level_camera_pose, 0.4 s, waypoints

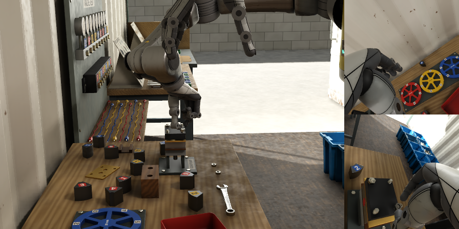R 23 365 1262, -1 100 0, 61 0 79, 9, tips 17 33 123, 18 69 123, 7 47 80, -11 43 71. L 59 83 729, 0 100 0, 100 0 2, 104, tips 9 10 133, 25 -112 135, 6 -113 135, -11 -113 131. Base. Camera 1349, 0 25 97, 100 2 0
R506591566499600500561500579009t500500500i500500500m500500500r500500500 L515521432500600500600500502104t500500500i500500500m500500500r500500500 B500500500

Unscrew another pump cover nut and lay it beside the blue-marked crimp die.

R505592566499600501600501497009
